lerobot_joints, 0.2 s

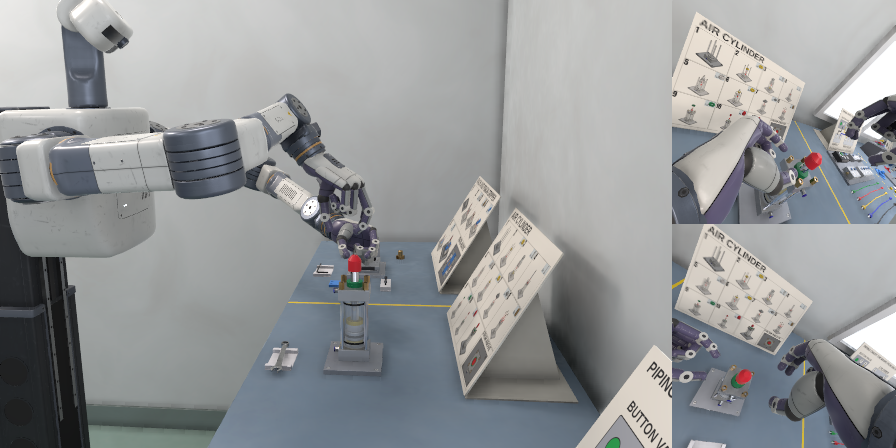R joints 95 24 -83 108 59 -99 91, 544 -38 285, 0 0 -100, 98 -20 0, 40, tips 15 19 125, 24 74 125, 6 74 125, -10 40 66, -22 39 60. L joints 64 57 -86 107 108 -1 42, 561 78 201, -1 -95 -30, -100 1 0, 16, tips 15 -25 124, 15 -68 125, 6 -43 74, -10 -40 66, -22 -39 60. Torso joints 711. Base. Camera 644 -1139 517, -10 97 -20, 99 10 -1
{"right_j1.pos": 94.7, "right_j2.pos": 24.1, "right_j3.pos": -83.4, "right_j4.pos": 107.7, "right_j5.pos": 59.4, "right_j6.pos": -99.0, "right_j7.pos": 90.6, "right_grip.pos": 42, "right_thumb_x.pos": 14.6, "right_thumb_y.pos": 19.0, "right_thumb_z.pos": 124.8, "right_index_x.pos": 23.6, "right_index_y.pos": 74.1, "right_index_z.pos": 125.1, "right_middle_x.pos": 6.0, "right_middle_y.pos": 74.3, "right_middle_z.pos": 125.1, "right_ring_x.pos": -10.1, "right_ring_y.pos": 40.4, "right_ring_z.pos": 65.9, "right_little_x.pos": -21.6, "right_little_y.pos": 38.8, "right_little_z.pos": 59.5, "left_j1.pos": 63.7, "left_j2.pos": 57.3, "left_j3.pos": -85.8, "left_j4.pos": 107.1, "left_j5.pos": 107.7, "left_j6.pos": -1.4, "left_j7.pos": 42.0, "left_grip.pos": 16, "left_thumb_x.pos": 15.1, "left_thumb_y.pos": -25.2, "left_thumb_z.pos": 124.0, "left_index_x.pos": 15.1, "left_index_y.pos": -68.4, "left_index_z.pos": 125.4, "left_middle_x.pos": 6.2, "left_middle_y.pos": -43.5, "left_middle_z.pos": 74.2, "left_ring_x.pos": -10.0, "left_ring_y.pos": -40.4, "left_ring_z.pos": 66.0, "left_little_x.pos": -21.6, "left_little_y.pos": -38.9, "left_little_z.pos": 59.5, "t1.pos": 711.1, "forward.pos": 0.0, "left.pos": 0.0, "turn_left.pos": 0.0}

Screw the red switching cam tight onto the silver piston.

{"right_j1.pos": 96.0, "right_j2.pos": 24.2, "right_j3.pos": -82.7, "right_j4.pos": 107.9, "right_j5.pos": 61.1, "right_j6.pos": -102.4, "right_j7.pos": 93.3, "right_grip.pos": 42, "right_thumb_x.pos": 14.7, "right_thumb_y.pos": 19.1, "right_thumb_z.pos": 124.8, "right_index_x.pos": 23.6, "right_index_y.pos": 74.1, "right_index_z.pos": 125.1, "right_middle_x.pos": 5.9, "right_middle_y.pos": 74.1, "right_middle_z.pos": 125.3, "right_ring_x.pos": -10.2, "right_ring_y.pos": 39.7, "right_ring_z.pos": 65.0, "right_little_x.pos": -21.4, "right_little_y.pos": 38.7, "right_little_z.pos": 59.5, "left_j1.pos": 53.6, "left_j2.pos": 58.3, "left_j3.pos": -72.5, "left_j4.pos": 107.0, "left_j5.pos": 107.2, "left_j6.pos": -7.7, "left_j7.pos": 39.1, "left_grip.pos": 16, "left_thumb_x.pos": 15.1, "left_thumb_y.pos": -25.3, "left_thumb_z.pos": 124.0, "left_index_x.pos": 14.5, "left_index_y.pos": -68.7, "left_index_z.pos": 125.4, "left_middle_x.pos": 6.6, "left_middle_y.pos": -44.0, "left_middle_z.pos": 74.3, "left_ring_x.pos": -10.0, "left_ring_y.pos": -40.4, "left_ring_z.pos": 66.2, "left_little_x.pos": -21.6, "left_little_y.pos": -39.4, "left_little_z.pos": 59.4, "t1.pos": 712.2, "forward.pos": 0.0, "left.pos": -0.1, "turn_left.pos": 0.0}
